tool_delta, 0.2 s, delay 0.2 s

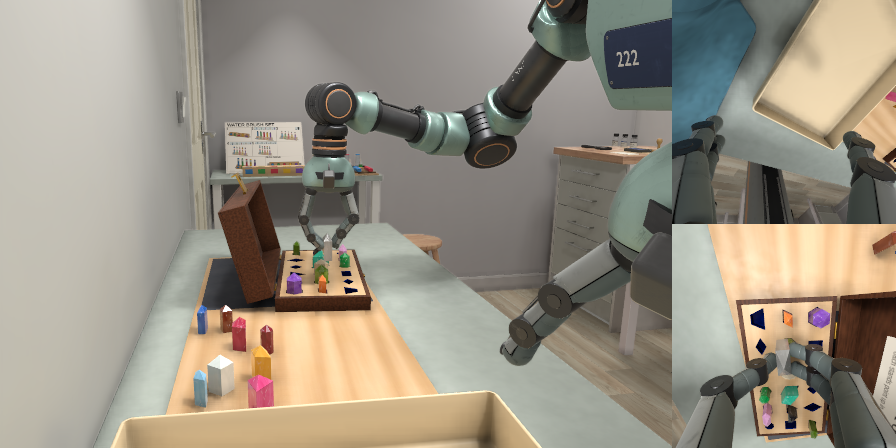R -16 232 931, -3 100 -1, -100 -3 -7, 10, tips 0 -14 145, 12 12 147, -12 13 146. L 161 159 255, -4 97 26, -64 -23 74, 126, tips 0 75 145, 12 -74 147, -12 -74 147. Base. Camera 348, 0 21 98, 100 0 0

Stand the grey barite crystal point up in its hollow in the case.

R442463517503500501490t500509496i500492497m500493497 L499500500500500500500 B500500500
